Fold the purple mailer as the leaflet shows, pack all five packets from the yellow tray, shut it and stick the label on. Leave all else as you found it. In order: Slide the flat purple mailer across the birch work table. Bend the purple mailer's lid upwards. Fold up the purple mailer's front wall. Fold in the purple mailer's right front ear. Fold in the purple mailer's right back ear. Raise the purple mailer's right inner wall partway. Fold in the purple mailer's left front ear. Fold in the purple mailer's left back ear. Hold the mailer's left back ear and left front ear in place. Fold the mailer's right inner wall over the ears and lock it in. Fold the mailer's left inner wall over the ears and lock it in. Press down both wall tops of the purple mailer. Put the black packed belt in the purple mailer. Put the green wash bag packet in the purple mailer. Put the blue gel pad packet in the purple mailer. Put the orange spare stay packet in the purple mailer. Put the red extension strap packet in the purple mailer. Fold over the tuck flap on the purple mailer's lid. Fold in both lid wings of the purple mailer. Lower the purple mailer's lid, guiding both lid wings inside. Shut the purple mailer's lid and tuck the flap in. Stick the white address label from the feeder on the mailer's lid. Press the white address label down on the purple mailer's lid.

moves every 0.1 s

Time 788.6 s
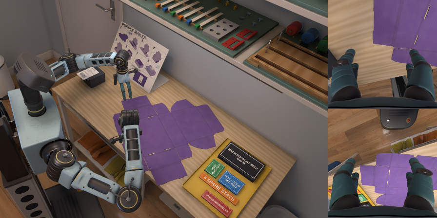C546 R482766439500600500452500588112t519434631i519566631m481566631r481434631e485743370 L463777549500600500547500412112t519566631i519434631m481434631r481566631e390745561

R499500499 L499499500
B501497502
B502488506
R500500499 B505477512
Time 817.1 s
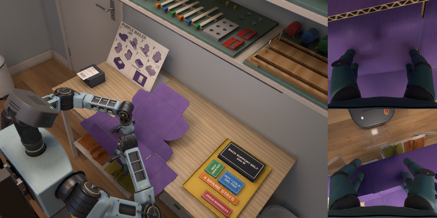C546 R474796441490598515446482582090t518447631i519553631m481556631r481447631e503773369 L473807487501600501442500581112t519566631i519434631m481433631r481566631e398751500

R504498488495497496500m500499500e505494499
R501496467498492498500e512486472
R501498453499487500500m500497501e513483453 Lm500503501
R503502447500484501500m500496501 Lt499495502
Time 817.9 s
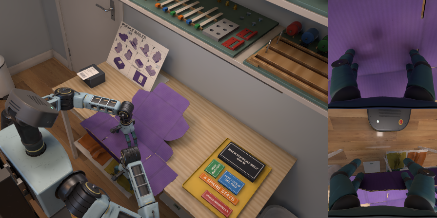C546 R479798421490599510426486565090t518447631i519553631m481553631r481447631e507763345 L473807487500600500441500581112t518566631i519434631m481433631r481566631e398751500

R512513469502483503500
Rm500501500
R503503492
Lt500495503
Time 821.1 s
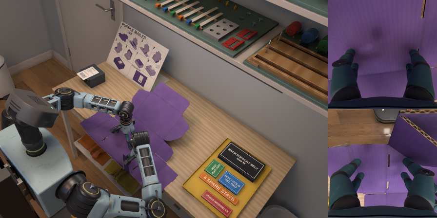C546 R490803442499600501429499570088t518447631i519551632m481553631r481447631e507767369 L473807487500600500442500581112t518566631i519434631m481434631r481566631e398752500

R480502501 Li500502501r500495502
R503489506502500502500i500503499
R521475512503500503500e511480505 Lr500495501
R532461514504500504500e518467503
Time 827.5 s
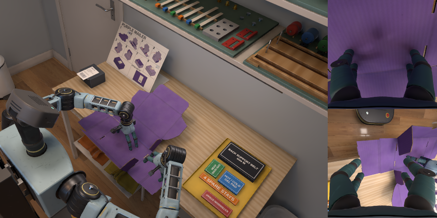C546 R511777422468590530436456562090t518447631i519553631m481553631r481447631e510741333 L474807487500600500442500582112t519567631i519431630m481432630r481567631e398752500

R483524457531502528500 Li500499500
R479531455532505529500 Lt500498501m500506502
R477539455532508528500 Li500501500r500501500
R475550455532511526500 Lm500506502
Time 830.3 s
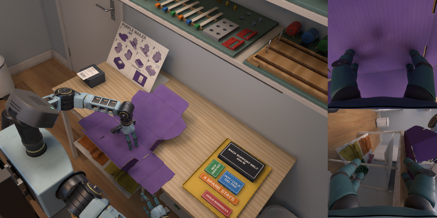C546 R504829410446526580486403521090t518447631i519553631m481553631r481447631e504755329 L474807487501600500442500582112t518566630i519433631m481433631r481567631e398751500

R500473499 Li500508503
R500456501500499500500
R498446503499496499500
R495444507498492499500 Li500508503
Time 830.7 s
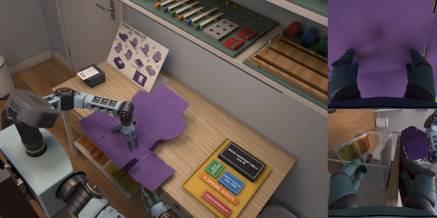C546 R504819410446526580485404522090t518447631i519553631m481553631r481447631e504747325 L474807487501600500442500582112t519566631i519433631m481434631r481567631e398751500

R493447511497488498500 Li500509503
R492451514496483497500m500501500
R492457515495480495500 Lm500509504r500496502
R493463516494479494500m500503500 Lt500494503
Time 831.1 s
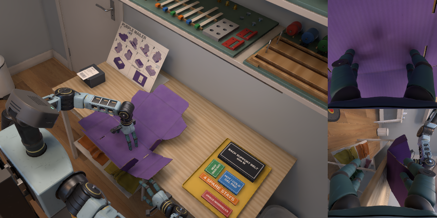C546 R502803414435531570479405523090t518447631i519553631m481550631r481447631e505741323 L474807487501600500442500582112t519566631i519433631m481434631r481567631e398751500

R494469515493479492500m500504500 Li500509503
R498475518492480492500m500505500
R503478523493483492500 Lm500509503
R509482531495488494500m500504499 Li500509503
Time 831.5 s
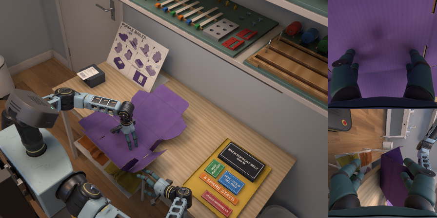C546 R501795418425542552466409524090t518447631i519553631m481552632r481447631e508742328 L474807487501600500442500582112t519566631i519434631m481434632r481566631e398751500

R514484540m500504499
R509484541500502500500 Lt500494502
R495482537504510504500 Lm500509502r500496501
R478480534506516507500
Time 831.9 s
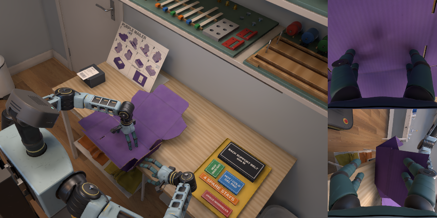C546 R503791428424544548463410524090t518447631i519553631m481554631r481447631e511746337 L474807487500600500442500582112t519566631i519434631m481434632r481566631e398751500

R464480535506519507500
R456485540505516505500m500501500
R452493545502511502500
R466497532499506499500m500500499 Lm500508503
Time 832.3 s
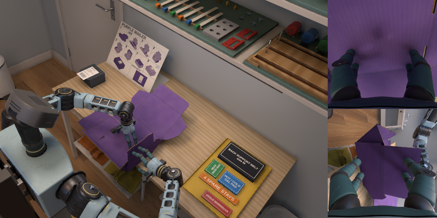C546 R493785440431537563473407524090t518447631i519553631m481555631r481447631e510746335 L474807487500600500442500582112t518566631i519434631m481435631r481566631e398751500

R493498505496503496500m500499500 Lt501494501r500496502
R520498478494501495500
R537497460493501494500m500499500 Lm500508503
R544496453491500492500 Lr500495502
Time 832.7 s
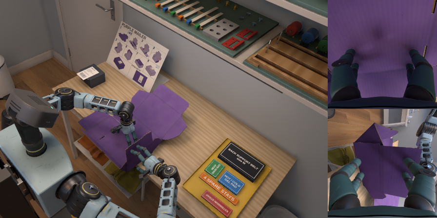C546 R493785439435543563470410530090t518447631i519553631m481555631r481447631e510744333 L474807487500600500442500582112t519566631i519434631m481434631r481566631e398751500

R547495452488500489500m500498500 Lt500495502
R547493453485500486500
R546492454483500484500
R543487458482500483500 Lm500507503
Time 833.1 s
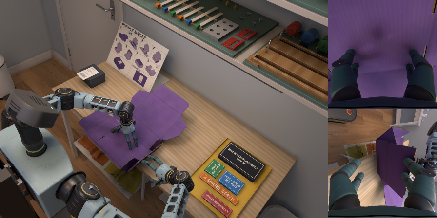C546 R508783425442559557458419541090t518447631i519553631m481553631r481447631e507737326 L474807487501600500442500582112t519566631i519434631m481434631r481566631e398751500

R536479465482500483500
R529469474482500483500 Lt500495503
R522461483481500483500
R516463489484500485500 Lt500496502
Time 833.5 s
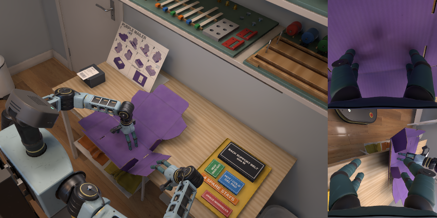C546 R519776415455577545445437554090t518447631i519553631m481553631r481447631e506733324 L474807487501600500442500582112t519566632i519434631m481434632r481566631e398751500

R510474495489500490500 Lm500507502
hold
hold
hold
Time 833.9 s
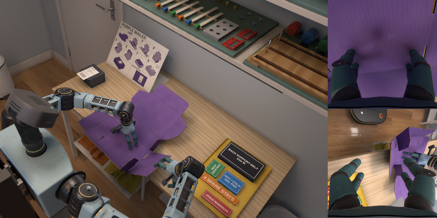C546 R522770414462585537439447559090t518447631i519553631m481553631r481447631e508733326 L474807487500600500442500582112t519566631i519434631m481434631r481566631e398751500

hold
Lm500506502
hold
R497499505499499499500t500495500i500506500m500506500r500494500 L496504502t500492501i500511502m500509501r500491501
R486497524493497493500t500489500i500513500m500513500r500487500 L492481503t500488500i500513500m500513500r500487500
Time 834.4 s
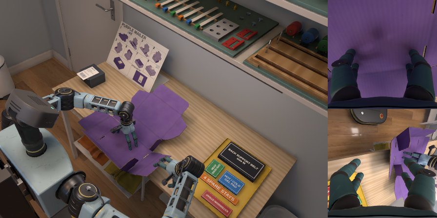C546 R522769414463585537439448559095t518444631i519556631m481555631r481444631e508733327 L473807487500600500442500582112t518564631i519436631m481436631r481564631e398751500

R474493547487494486500t500489500e525507548 L487453506r500488500
R464490566482492480500t501492500 L479429510499498499500t500496501i500507502m500508502r500492502
R459488574481491477500m500503500 L469419516498497498500t500484501i500526501m500526501r500474501
R457489577481491476500 L454430526495493497500t500498499i500501499m500501499r500499499
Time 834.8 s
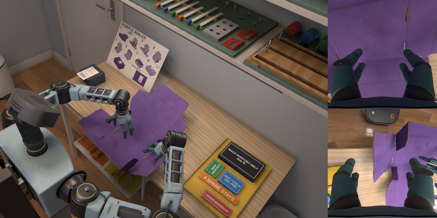C546 R513768430475595521427468561112t519434631i519566631m481566631r481434631e515736346 L469790489501600500441501581087t518553633i519449633m481450633r481551633e393745504

R455491577482492477500e509487613 L440446537493490495500t500492500i500513500m500513500r500487500
R452497575485493480500e497478606 L428465545491489494500t500507499i500489498m500489498r500510498e450494519
R448504572489495485500e486479595 L421479548491491494500t500505499e410497517
R445513566494497490500 L417496548492498495500t500505499
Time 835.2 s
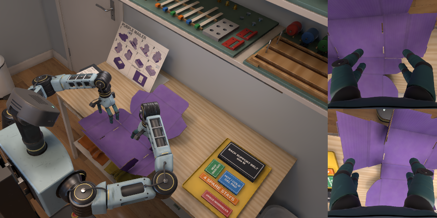C546 R497767455497600501418497557112t519434631i519566631m481566631r481434631e516731379 L446776502509599491433513573086t518552632i519450632m481450632r481550632e372743511

R446523560 L416510546493504496500r500505499
R454540548 L417521544494510497500
R466558534 L422525541495512498500
R479573520 L442519529
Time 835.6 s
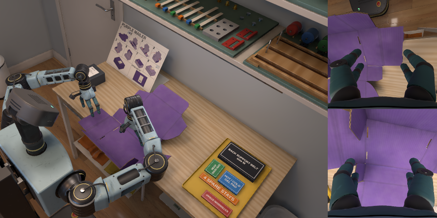C546 R483779470501600499418501557112t519434631i519566631m481566631r481434631e508732397 L421782515513598484441521578090t518553631i519447631m481447631r481553631e343741508

R489580510501500501500 L466511516499505500500
R496575503
R499565499e494534500
R500550498
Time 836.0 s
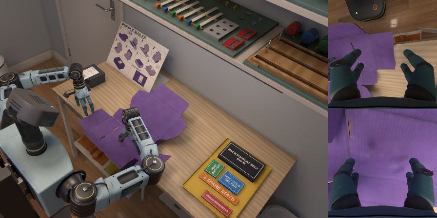C546 R481801472501600499418501557112t519434631i519566631m481566631r481434631e505742400 L415784518512598483443521580090t518553631i519447631m481447631r481553631e335739506

R500537498 L499499499
R500523498
hold
hold
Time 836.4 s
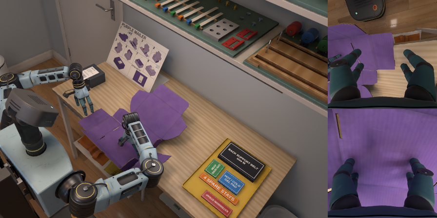C546 R481807472500600500418500557112t519433631i519566631m481566631r481433631e505747399 L415784517512598483443521580090t518553631i519447631m481447631r481553631e335739506

Rt499501500
hold
Rt499502501m500500501
hold
Rr500501501
hold
Ri500499501 L502499499
Rt500502501r500502501
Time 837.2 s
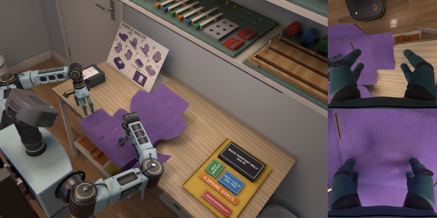C546 R481807472500600501418500557112t518433631i519566631m481566631r481433631e505747399 L415784518512598483443521579090t518553631i519447631m481447631r481553631e336740506

hold
Rt500503501
hold
Rm500499500
hold
Rr500502500 L493505493500503500500
L478514481501507500500
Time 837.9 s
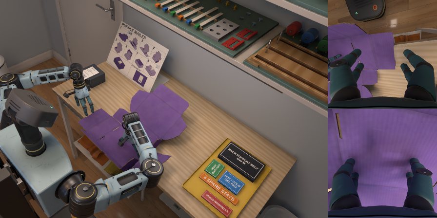C546 R481807472500600500418500557112t519434631i519567631m481566631r481434631e505747399 L415784517512598483443521580090t518553631i519447631m481447631r481553631e336740506

Rm500499500 L464523469501512501500
L455528461502515501500
R500508498 L457530458502515501500
Rr500502501 L465531456502515502500
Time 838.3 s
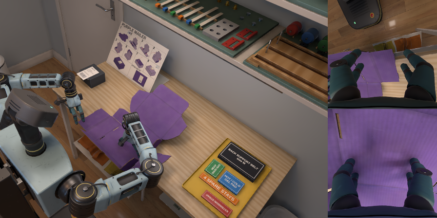C546 R481807472500600500418500557112t519434631i519567631m481566631r481434631e505747399 L404792507509598484455518587090t518553631i519447631m481447631r481553631e324735500

L483530456502512502500
L507528459502508502500
Ri500498501 L525521476503502502500
Rt499503502 L532512501505496502500
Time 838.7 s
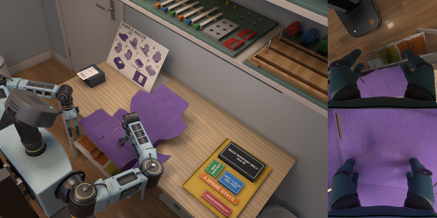C546 R481807472500600500418500557112t519434631i519567631m481566631r481434631e504747399 L402801495506599486463515592090t518553631i519447631m481447631r481553631e324737500

Rm500498501 L535502518506490502500
Rr500502502 L538495523506484503500e538518516
L543492517506480503500
Rt500504501i500498500 L548492506506478503500
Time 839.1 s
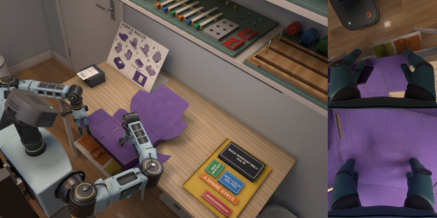C546 R480807472500600500418500557112t518433631i519566631m481566631r481433631e504747399 L413801501504600492451509587090t518553631i519447631m481447631r481553631e335744505

Ri500498500 L552495498506477503500
Rr500503501 L556497494505478503500
L555501486504482502500
L549505475
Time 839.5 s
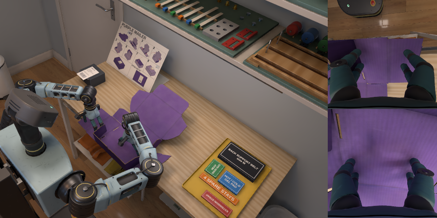C546 R481807472501600500418500557112t518434631i519566631m481566631r481434632e504747399 L430800501501600498432503573090t518553631i519447631m481447631r481553631e353750509

Rr500503500 L536508463
L519510453
Rt500504501m500498501 L506510456i500498499
Ri500497502 L500507469
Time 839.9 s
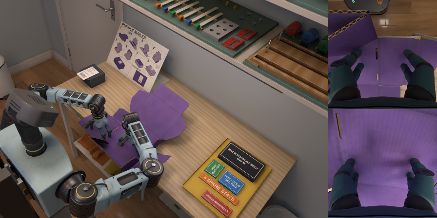C546 R481807472501600500418500557112t519434631i519567630m481567631r481434631e504747399 L438802489501600499429501570089t518553631i519448632m481447631r481553631e364755508

L503497491498500499500
L511482512497500498500i500498499
L515467527495500496500
Ri500496502m500497502 L515455534495500495500
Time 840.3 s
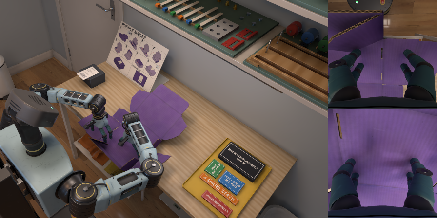C546 R481807472500600500418500557112t519434631i519567631m481567631r481434631e505747399 L440800488502600498428503570090t518553631i519447631m481447631r481553631e366754508

L509449535494500494500
Rr500502502 L504447536494499493500i500500501
L498454539492497491500
Ri500495501m500496501 L492468544490495489500
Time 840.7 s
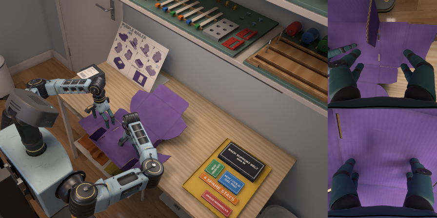C546 R481807472500600501418500557112t519434631i519567631m481567631r481434631e505747399 L443783500510599490429514569091t518553631i519446631m481447631r481553631e363748510

L488482549488492487500i500501500
Rt500503502 L486492551488491485500
Rr500503501 L485497552487490485500
L485498552488490485500
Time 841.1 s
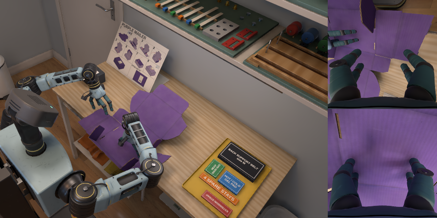C546 R480807472501600501418500557112t519433631i519566631m481566631r481433631e505747399 L438779515526594479427533559090t518553631i519447631m481447631r481553631e352746510

L487499544490491487500
L492499529
Rr500504501
Ri500497502 L499500505499499498500
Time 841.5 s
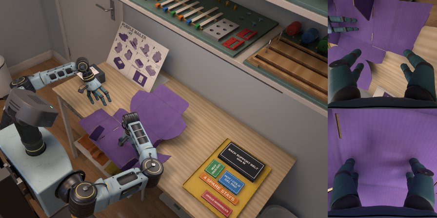C546 R480807472500600500418500557112t519433631i519566631m481566631r481433631e505747399 L435778526538588474427547550090t518553631i519447631m481447631r481553631e347746509

Rt500505501
hold
Rm500497501
L503502505498499497500
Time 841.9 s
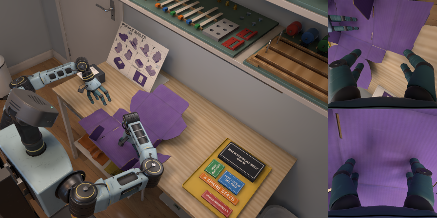C546 R481807472500600500418500557112t519434631i519567631m481566631r481434631e505747399 L435778527539588473428547550090t518553631i519447631m481447631r481553631e346746508

L508507515494497491500
L513512525489496485500
L517516530487494482500
L522518530486494480500
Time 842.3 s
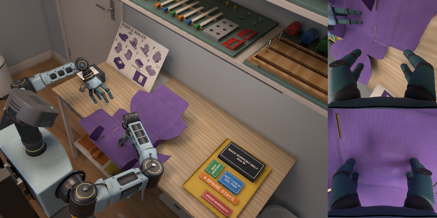C546 R481807472500600500418500557112t519434631i519567631m481566631r481434631e505747399 L438781532551580467433560543090t518553631i519447631m481447631r481553631e348749508

Ri500495501 L530521527487494479500
L538523522487494478500
L546526518488493478500
Rt499504502 L551525510488493479500
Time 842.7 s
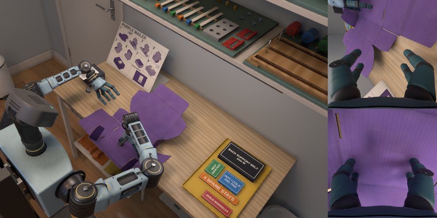C546 R481807472500600500418500557112t519434631i519566631m481566631r481434631e505747399 L448787541569561461447579530090t518553631i519447631m481447631r481553631e357756507

L553523501490494481500
Ri500496502 L549516490492496485500
L542507479495497489500
Rt500504502r500504502 L529495473497500494500
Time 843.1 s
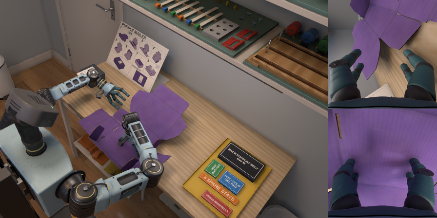C546 R481807472500600500418500557112t518434631i519566631m481566631r481434631e505747399 L462792541580545459460589520090t518553631i519447631m481447631r481553631e370762505

L512481470499503498500
Ri500495502 L499473468500506500500
Rm500497502r500505502 L493471464500509500500
L492475460500511500500
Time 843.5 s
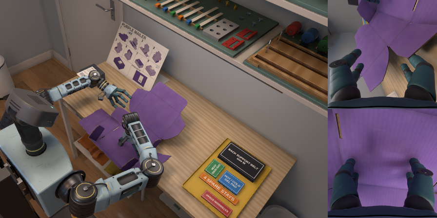C546 R480807472500600500418500557112t518434631i519566631m481566631r481434631e504747399 L466786531579542455463591521090t518554631i519447631m481447631r481553631e365762505

L492483456499513499500t500499500
Rt500505501 L491490453498514499500
L491496452498514498500
Rr500505501 L492500451497514497500
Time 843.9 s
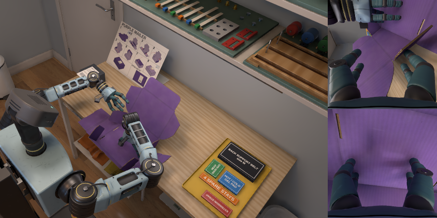C546 R481807472500600500418500557112t518434631i519566631m481566631r481434631e505747399 L464782517573541445467591525090t518553631i519447631m481447631r481553631e361763504

L494504452497513497500
Rm500496501 L501508454496510497500
Rt500504502 L511513458496506497500
L521520466496503497500
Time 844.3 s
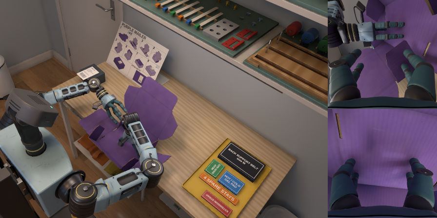C546 R481807472500600501418500557112t518434631i519566631m481566631r481434631e505747399 L464783502567537436473593526090t518553631i519447631m481447631r481554631e359766502

Rm500496501 L529525477
L528524488
Rr500504502 L519517495r500499500
L504502500
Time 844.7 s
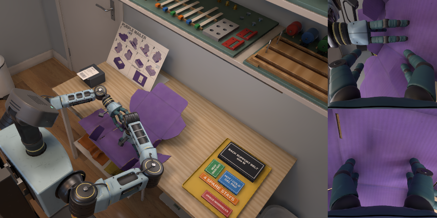C546 R481807472500600500418500557112t519434631i519566631m481566631r481434631e504747399 L472790497567534434475594524090t518553631i519447631m481447631r481553631e366770500

L486483505501500501500
L476473515502500501500
L473472528502500501500
Rr500505502 L474475538
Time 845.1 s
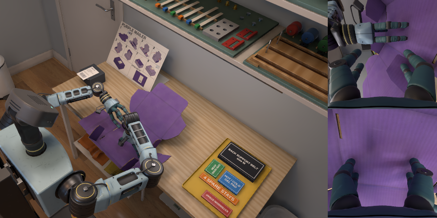C546 R481807472500600500418500557112t519434631i519566631m481566631r481434631e504747399 L467785501567536435474593525090t518553631i519447631m481447631r481552631e362767502

L474477544r500501500
L471475543499500499500
Ri500495502 L467471536496500497500
Ri500495503 L469473526496500496500
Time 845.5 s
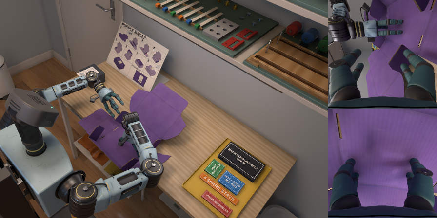C546 R481807472500600500418500557112t519434631i519566631m481566631r481434631e504747399 L458777513567535435475594524090t518553631i519447631m481447631r481553631e358762505

L479481514
L489490506498501498500
hold
Ri500495502
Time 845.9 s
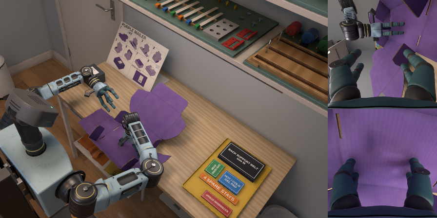C546 R481807472500600500418500557112t519434631i519566632m481566631r481434631e505747399 L452772517568531434478595522090t518553631i519447631m481447631r481553631e355761505

Rt500504501
Ri500494501
Rm500496502 L503496498504501495500t500512500i500488500m500488500r500512500
L507490495511504485500i500487500m500487500r500513500
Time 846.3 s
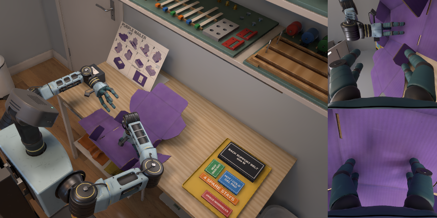C546 R481807472500600500418500557112t519434631i519566631m481566631r481434631e505747399 L452772517568531433479595522094t518555631i519445631m481445632r481555631e355761505

L511483493518506476500t500511500
L514479491522508470500
L514479490524509467500
L515482490524509466500
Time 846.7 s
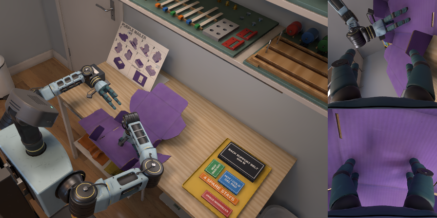C546 R481807472500600500418500557112t519434631i519566631m481566631r481434631e505747399 L456766515571526434507590543112t518566631i519434631m481434631r481566631e357762504

Rt500504502i500495502 L515486490524509466500
L515491490524509467500
L515497490524509467500
L515502490524509466500
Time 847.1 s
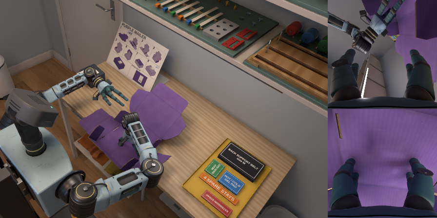C546 R481807472500600500418500557112t519434631i519566631m481566631r481434631e505747399 L461763512572518433544563564112t518566631i519434631m481434631r481566631e361765503

L515509491524509466500
L516515490524509466500
L514524491522507470500
L511532493517506477500
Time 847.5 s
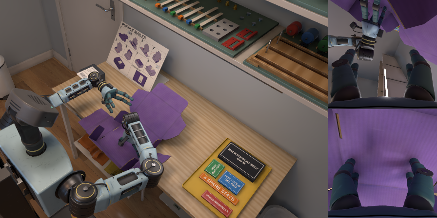C546 R481807472500600500418500557112t519434631i519566631m481566631r481434631e504747399 L465768509570511430566526571112t518566631i519434631m481434631r481566631e367770500

L507539495511503485500
L504542497
Rr500505502 L502536498e508510491
L500524499e506507494
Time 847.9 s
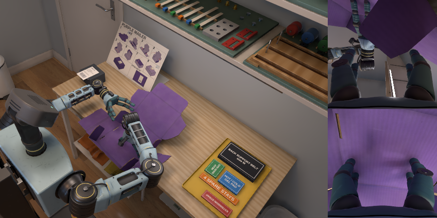C546 R481807472500600500418500557112t519434631i519566631m481566631r481434631e504747399 L467779508570509429570514571112t518566631i519434631m481434631r481566631e370773497

L500512499501500500500
hold
hold
hold
hold
